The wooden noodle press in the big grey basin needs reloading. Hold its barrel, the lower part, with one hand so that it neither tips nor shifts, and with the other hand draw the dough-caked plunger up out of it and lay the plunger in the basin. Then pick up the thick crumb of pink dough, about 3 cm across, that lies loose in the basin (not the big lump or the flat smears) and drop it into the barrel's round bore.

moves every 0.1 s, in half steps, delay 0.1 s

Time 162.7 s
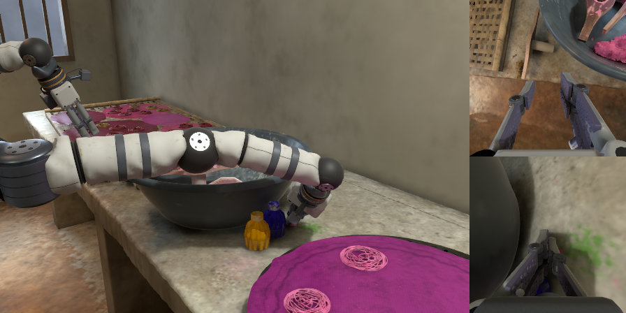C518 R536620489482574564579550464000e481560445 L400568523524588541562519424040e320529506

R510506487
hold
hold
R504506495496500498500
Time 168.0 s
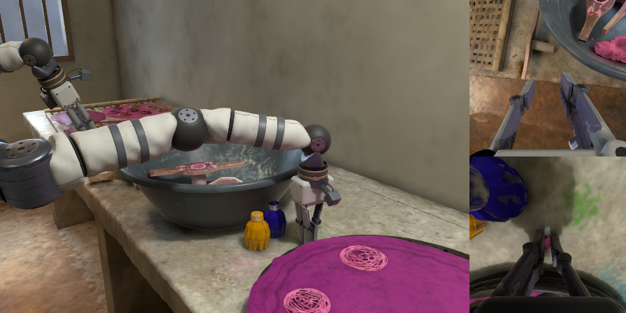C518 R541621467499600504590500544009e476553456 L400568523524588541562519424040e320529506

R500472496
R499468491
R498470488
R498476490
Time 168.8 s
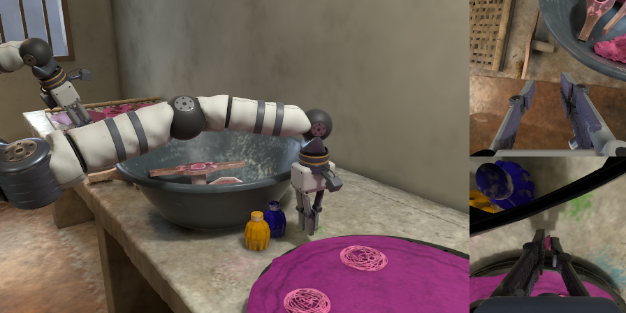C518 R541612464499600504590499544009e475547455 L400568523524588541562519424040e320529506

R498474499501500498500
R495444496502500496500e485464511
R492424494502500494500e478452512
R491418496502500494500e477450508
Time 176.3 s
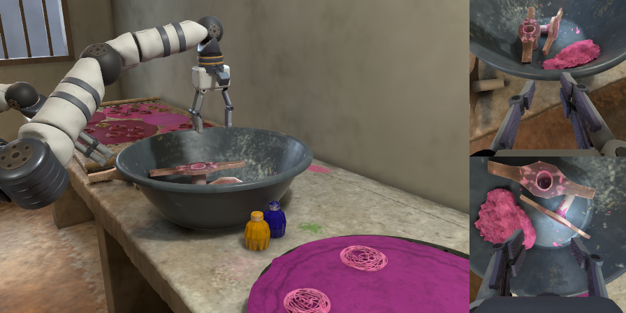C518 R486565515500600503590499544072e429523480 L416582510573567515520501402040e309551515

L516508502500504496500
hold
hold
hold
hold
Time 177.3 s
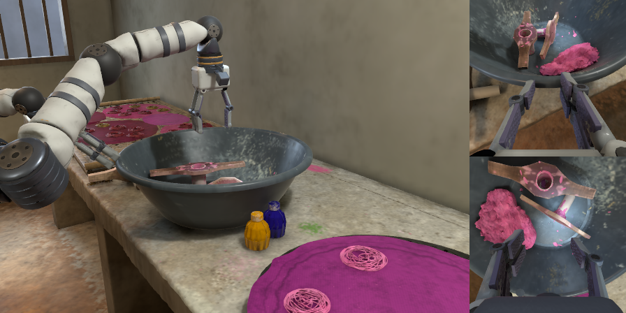C518 R486565515500600503590499544072e429523480 L419583510574566514518500402040e311552515

R502502501 L516502502
L514502502
L513502501
L513502501e509506499
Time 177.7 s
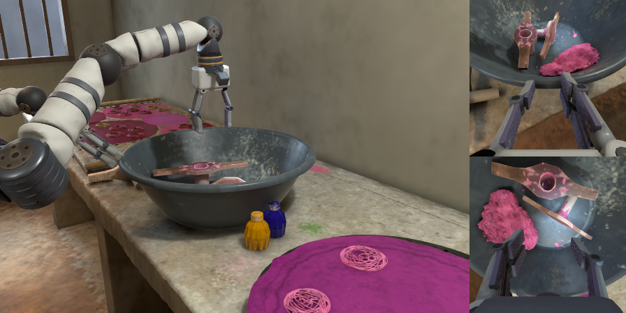C518 R486565515500600503590499544072e429523480 L421583511574566514518500402040e313552515

Le506510500
hold
hold
hold
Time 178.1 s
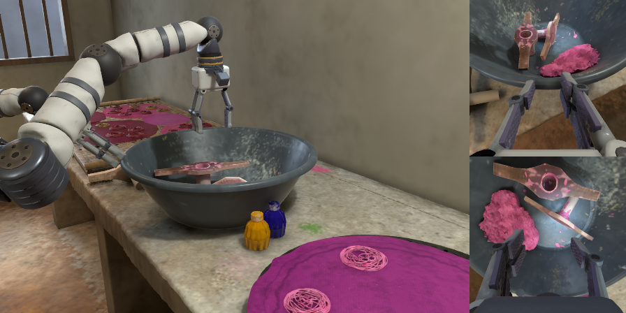C518 R486566515500600503590499544072e429523480 L422583511574566514518501402040e314553515

hold
L488498497
L472492495500500500532
L457480493
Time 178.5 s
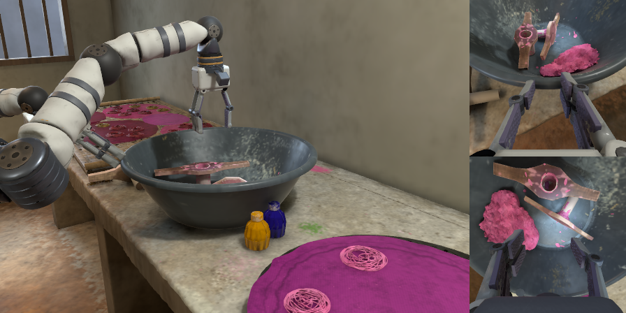C518 R486566515500600503590499544072e429523480 L422582510574566514518501402040e313553515

L451470493
L449460492e455484499
L447458491
L456464492
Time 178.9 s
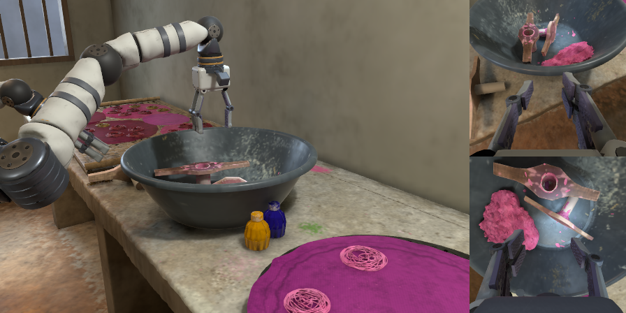C518 R486565515500600503590499544072e429523480 L412576509575565515518501402055e304550515

L467474495
L484486498
hold
hold
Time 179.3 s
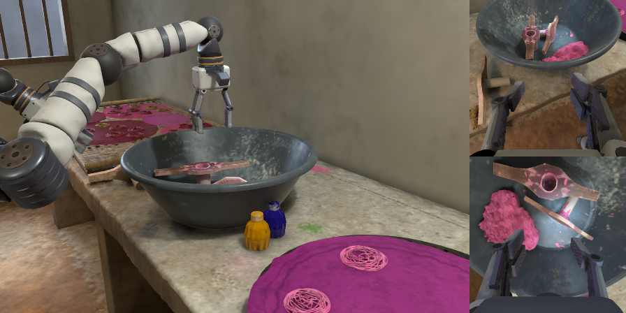C518 R486565515500600503590499544072e429523480 L404571507574565514518501402072e297547514

hold
hold
hold
hold
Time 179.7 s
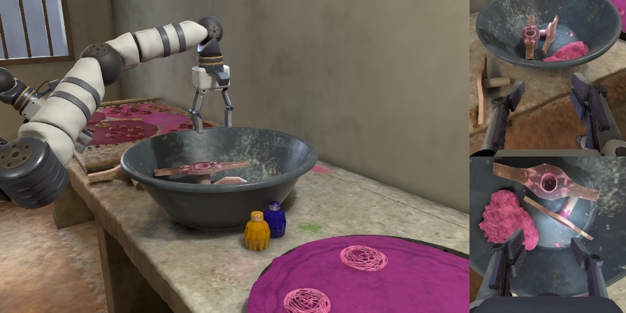C518 R486565515500600503590499544072e429523480 L404571507574565514518501402072e297546514

hold
hold
hold
hold
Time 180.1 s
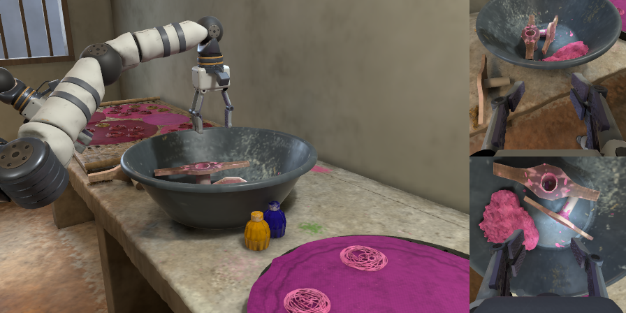C518 R486565515500600503590499544072e429523480 L404571507574566514518501402072e297546514

done
